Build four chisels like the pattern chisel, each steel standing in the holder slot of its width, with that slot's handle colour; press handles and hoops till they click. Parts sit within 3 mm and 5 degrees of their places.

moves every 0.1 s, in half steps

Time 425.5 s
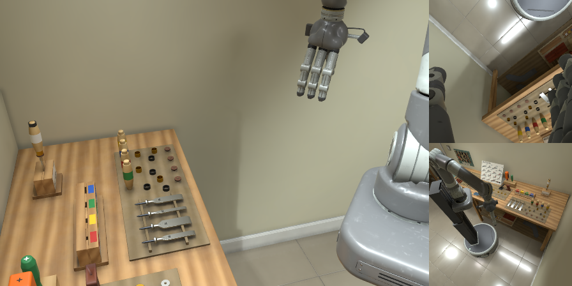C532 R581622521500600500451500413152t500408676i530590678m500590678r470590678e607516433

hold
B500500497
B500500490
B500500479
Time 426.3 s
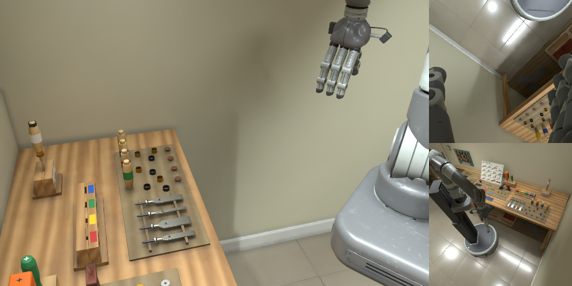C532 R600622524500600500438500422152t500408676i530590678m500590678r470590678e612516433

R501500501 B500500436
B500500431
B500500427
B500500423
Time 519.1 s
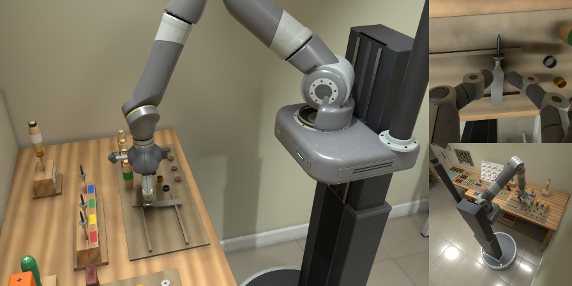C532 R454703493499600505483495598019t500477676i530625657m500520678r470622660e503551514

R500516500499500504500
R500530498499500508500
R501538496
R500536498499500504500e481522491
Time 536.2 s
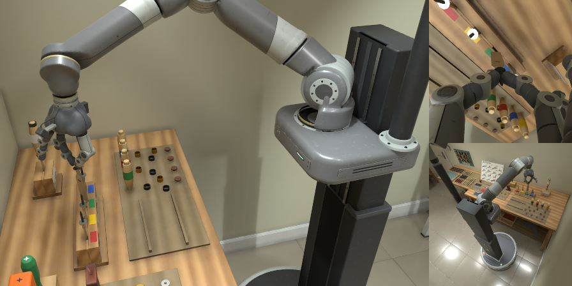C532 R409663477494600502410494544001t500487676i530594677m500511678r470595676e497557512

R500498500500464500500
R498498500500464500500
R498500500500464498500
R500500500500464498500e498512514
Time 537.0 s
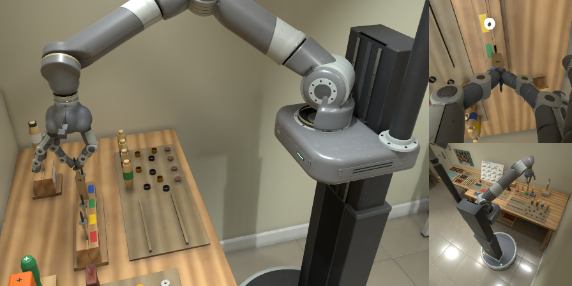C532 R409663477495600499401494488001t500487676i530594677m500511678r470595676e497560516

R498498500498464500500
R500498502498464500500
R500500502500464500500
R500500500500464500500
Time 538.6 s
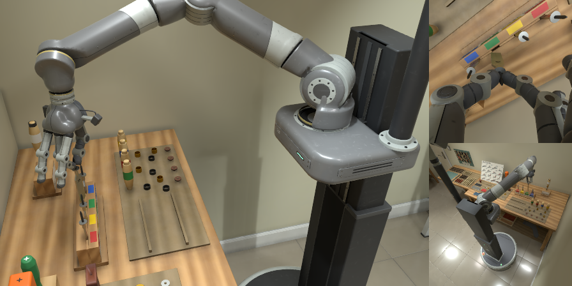C532 R408663476500600494469495405001t500487676i530594677m500511678r470595676e494567520

R498500498500462500500
R498500500500464500500
R500500502500464500500
R500498500500464500500
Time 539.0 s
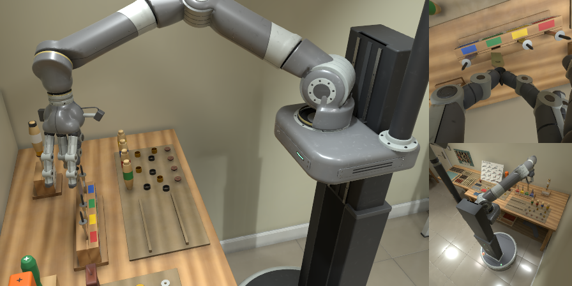C532 R408664476502600494498494400001t500487676i530594677m500511678r470595676e494568520

R500498498500464500500
R498500500500466500500e496512501
R498502500500474500500
R500502500500480500500
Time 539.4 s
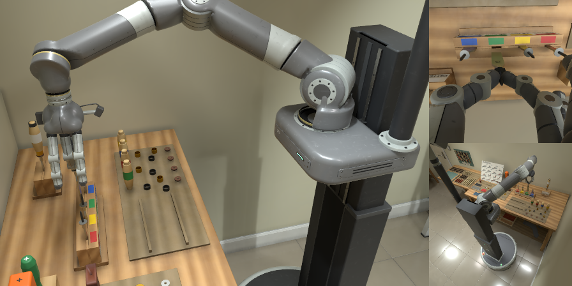C532 R408664476503600495521494402001t500487676i530594677m500511678r470595676e493570520

hold
hold
R500498500500500500500
hold
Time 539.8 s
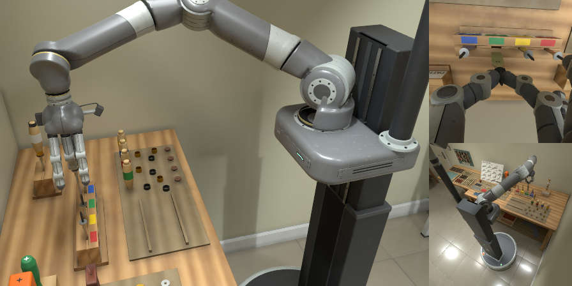C532 R408664476503600495528494404001t500487676i530594677m500511678r470595676e493570520

hold
R509498507496500499500
R518500513492500501500
R514504512
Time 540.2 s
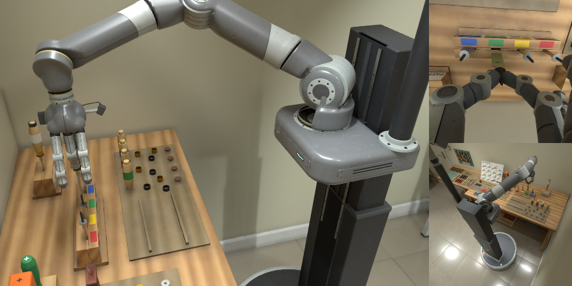C532 R409664477503600492528491404001t500487676i530594677m500511678r470595676e494569523

R505510505
R499514496
R498514498
R502510502
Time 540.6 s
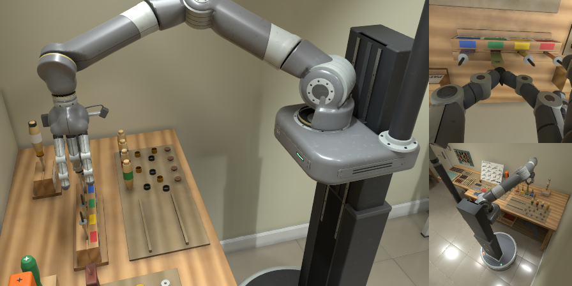C532 R410666477503600491528491404001t500487676i530594677m500511678r470595676e494570524

R502508502
R500508500
R498510500
R498510500
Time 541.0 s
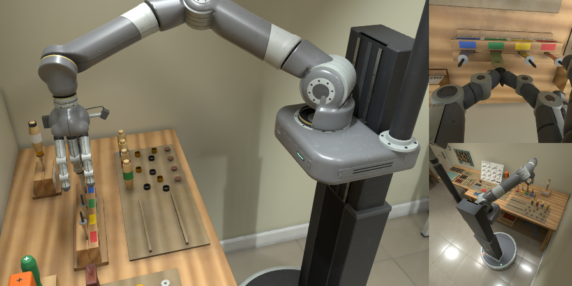C532 R410667478503600491528491404000t500488675i530594677m500511678r470595676e494571524

hold
hold
R500520502
R500532502
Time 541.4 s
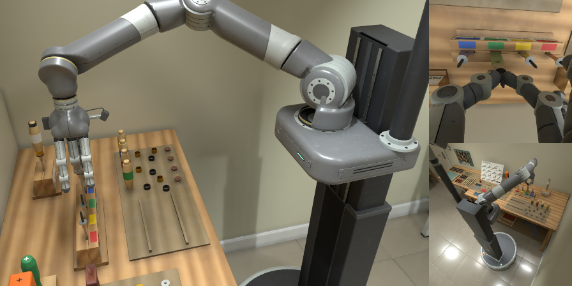C532 R410668478503600491528491404000t500488675i530594677m500512678r470595676e494571524

R500538502
R499550504
R499560506
R499570510
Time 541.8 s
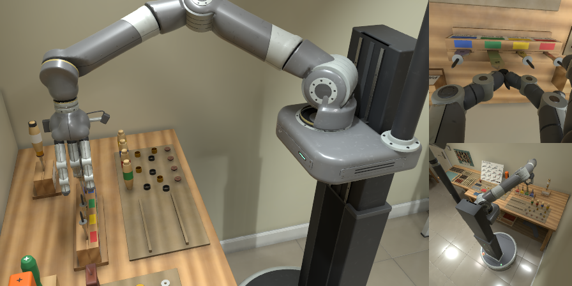C532 R410670475502599490528490405000t500494672i530594677m500517676r470595676e493572523

R498578514503500496500e487542508
R492504503500500498500
R490500503
hold
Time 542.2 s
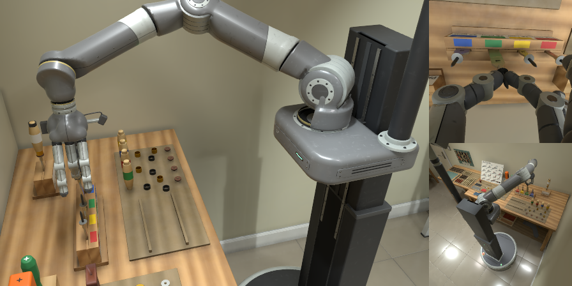C532 R409672476503599490528489405000t500491673i530594677m500514679r470595676e493573523

Rm500484494
R503494496
R500496498t500507497
R498474500504500501500
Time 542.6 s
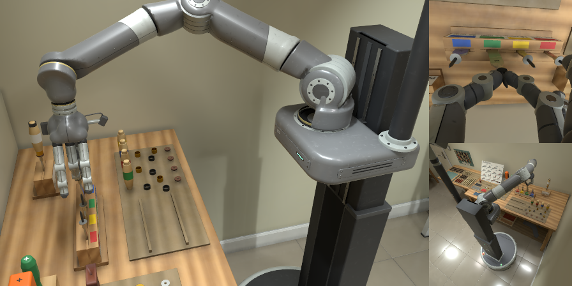C532 R409671475503599490528490404000t500491674i530594677m500514679r470595676e493573523

R500448500508500499500
R498456500508500499500
R493486503t500508496m500485494
R491502507
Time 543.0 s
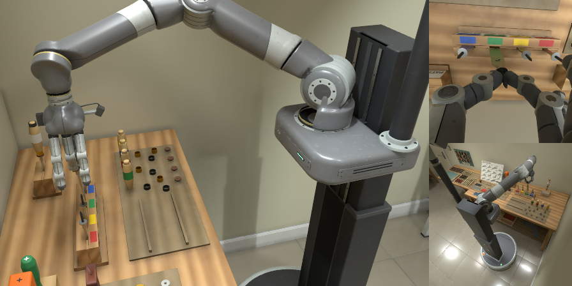C532 R408664476503600495528494404000t500491673i530594677m500514679r470595676e493569519

hold
hold
hold
R503504505494504499500
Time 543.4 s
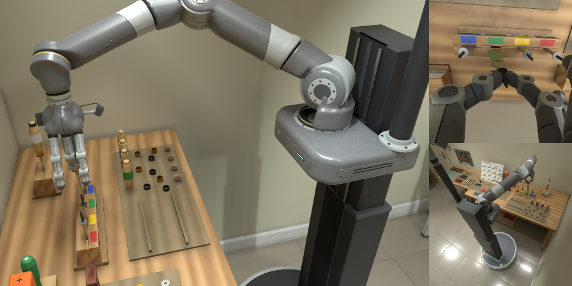C532 R408664476503600494528493404000t500491673i530594677m500514679r470595676e493569519

R507508511488506500500
R510510516486508500500
R508510511486508500500m500486495
R507510507488506500500
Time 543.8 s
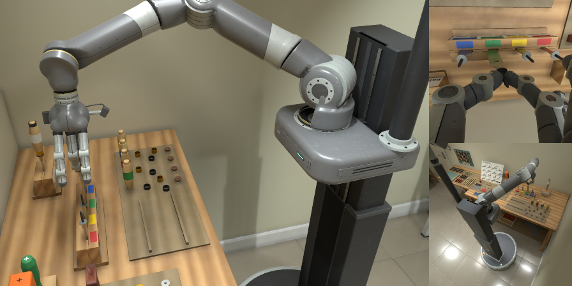C532 R410666478502599484522484404000t500492673i530594677m500515680r470595676e495571526

R505506507492504501500
R503502505496502501500
Rt500509496
hold
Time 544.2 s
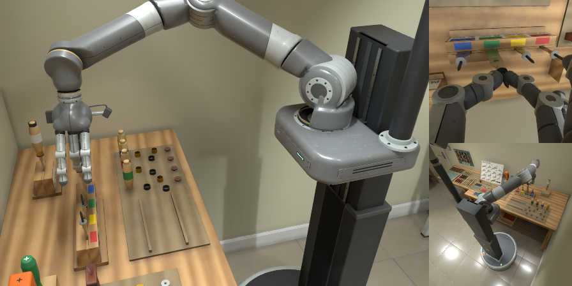C532 R410667479501598481521481404000t500492673i530594677m500515680r470595676e496572530

hold
hold
R500500500
R498500498
R497500495
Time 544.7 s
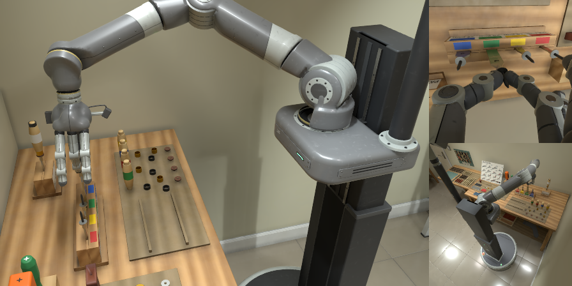C532 R410667479501598481521481404000t500492673i530594677m500515680r470595676e496572529

R497500495
hold
hold
hold
R502502500
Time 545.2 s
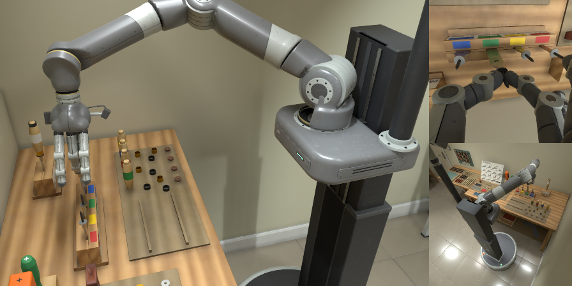C532 R409667478501598481521481404000t500492673i530594677m500515680r470595676e496572529

R500504498
R500506498
R500506500
R500506500
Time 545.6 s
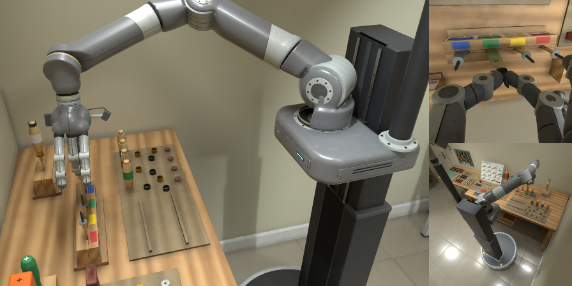C532 R410669478502598481521481404000t500492673i530594677m500515680r470595676e496573529

R498506500
R498508500
R498510500
hold
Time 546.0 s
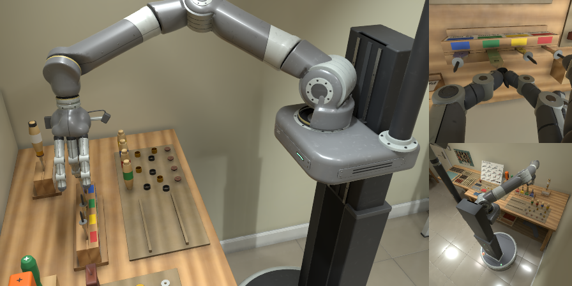C532 R409671478502598481521481404000t500492673i530594677m500515680r470595676e495574529

hold
hold
R500510500
R500522502502500500500
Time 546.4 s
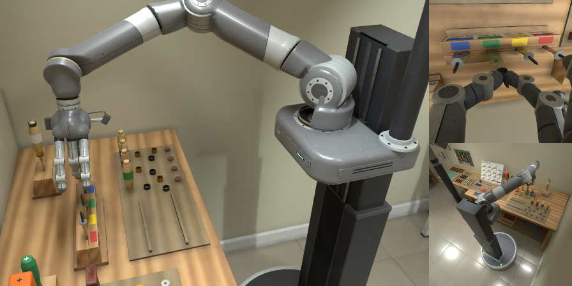C532 R409672478501598481521481404000t500492673i530594677m500515680r470595676e495574529

R500530502504500501500
R500530500506500501500
R500528500508500503500
R500524500508500503500e495506495
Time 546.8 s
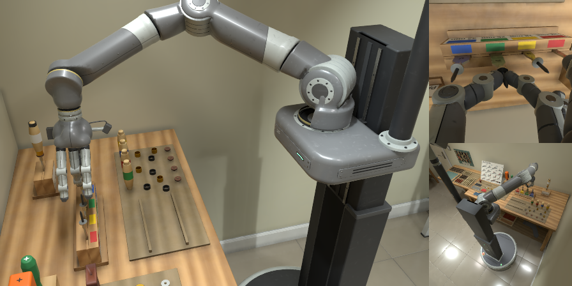C532 R409679478500599486521486403000t500492673i530594677m500515680r470595676e493576527

R502520500508500503500e494506497
R500518502506500503500
R500514502
R502510502
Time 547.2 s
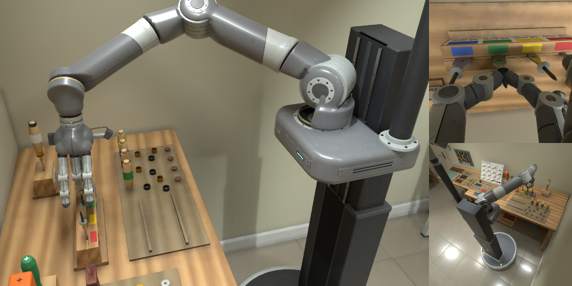C532 R409682478499599489521489403000t500492673i530594677m500515680r470595676e492578527

hold
R500500500
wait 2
Rt500506497m500490496
Rt500502499m500496499
Rt500499500m500501500
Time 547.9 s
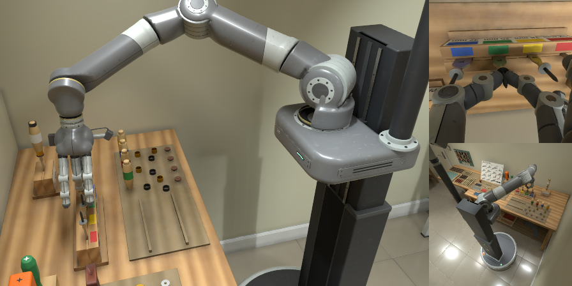C532 R409683478499599489521489403001t500491673i530594677m500515680r470595676e492578527

Rt500498500m500502500
Rt500497500m500503500
Rt500496500m500504499
Rt500491501i500515492m500505499r500515492
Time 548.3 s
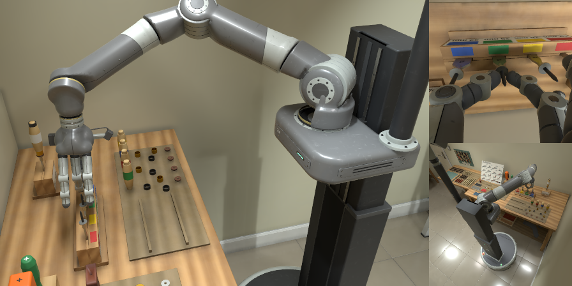C532 R409683478499599489521489403008t500487674i530595676m500519680r470595676e492578527

Rt500491502i500519489m500503499r500520489
Rt500492502i500519488m500501499r500520488
R500498500i500515489m500499499r500515489
R500484500i500511492r500510491
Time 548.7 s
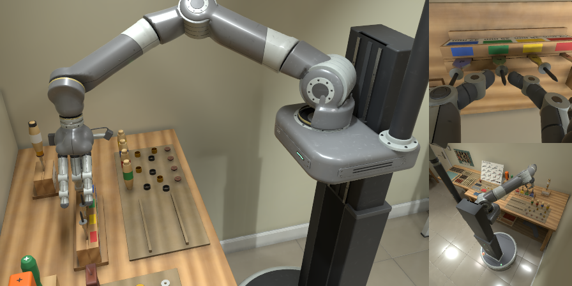C532 R409683478499599489521489403018t500479675i530616664m500521678r470617664e492578527

R500468500i500508494r500507494
R502452500i500505496
R502444500t500499500
R500448500r500501499
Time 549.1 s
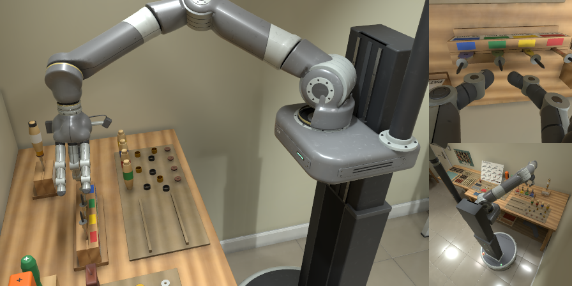C532 R409673478499599489521489403018t500479676i530624658m500521678r470624657e494572526

R500462500
R500480500
hold
hold
hold
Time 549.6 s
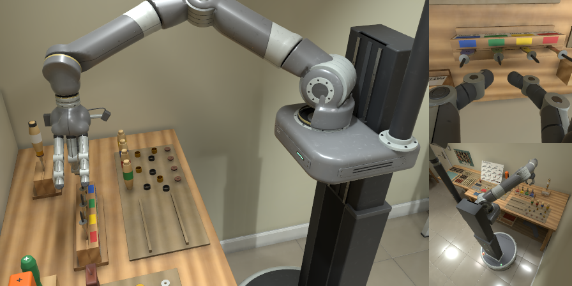C532 R409668478499599489521489403019t500478676i530624657m500521678r470625657e495569526

Rt500496502m500503501
Rt500480506m500520505
Rt500460507m500545506
Rt500443501m500559500
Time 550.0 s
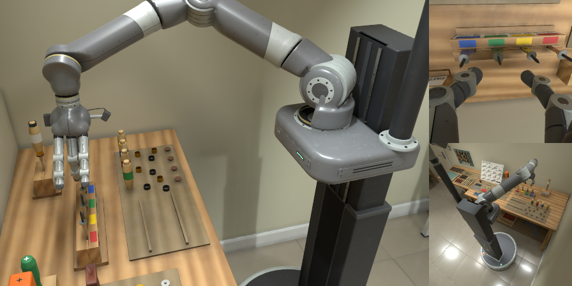C532 R409668478499599489521489403076t500452683i530624657m500552685r470625657e495569526

Rt500449495m500549494
hold
Rt500482494
Rt500491497
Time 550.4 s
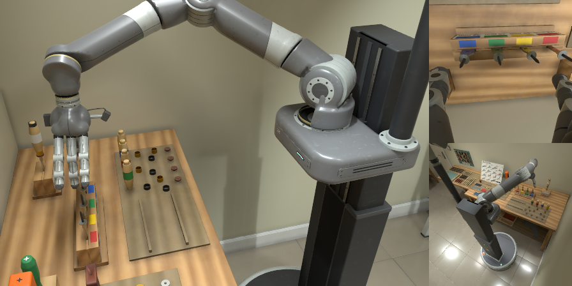C532 R409668478499599489521489403152t500411677i530624657m500590678r470625657e495569526

hold
R507492505t500506499m500492500
R518478517t500511500m500488500
R528474530500504498500t500510499m500489499e526478528
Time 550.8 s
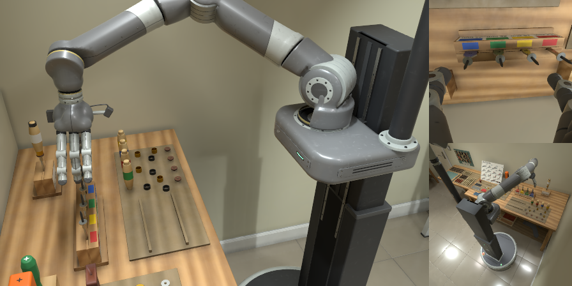C532 R412665481499599489521490403139t500417677i530624657m500580679r470625657e497567527

R537484542500512498500t500509499m500490499
R535494539500522498500t500508500m500489500
R528502530498532498500t500507500m500488500
R523504523498536498500t500507500m500488500
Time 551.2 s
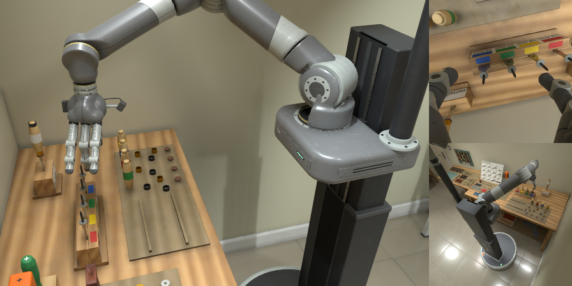C532 R418664489498599489501489401116t500426676i530624657m500566678r470625657e504562534

R521506523498536498500t500507499m500488500
R521506523498536498500t500507499m500488500
R521508521500536498500t500508499m500488500e518492515
R519508521500536498500t500509500m500488497e516494514
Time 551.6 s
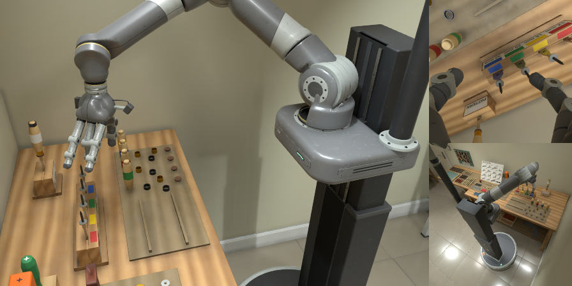C532 R423666494496599489473489404093t500434676i530624657m500551678r470625657e509559537

R518508519498536498500t500509500m500488492e517490510
R517508521498536498500t500510500m500487486
R518510519498536498500t500510500m500488486
R518510519498536498500t500510500m500489490
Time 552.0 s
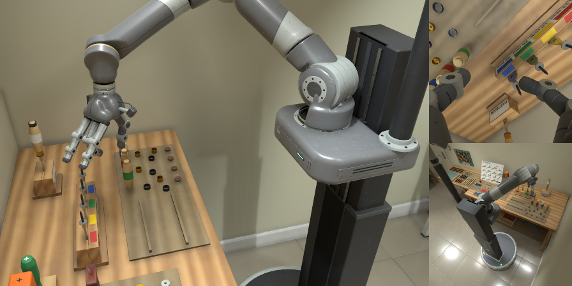C532 R427668498495599489447488416065t500445676i530624657m500534662r470625657e512557539

R518510519500536498500t500511495m500496496
R518510517500536498500t500512490m500497499
R518510517498536498500t500512485m500497500
R516508518498536498500t500513486
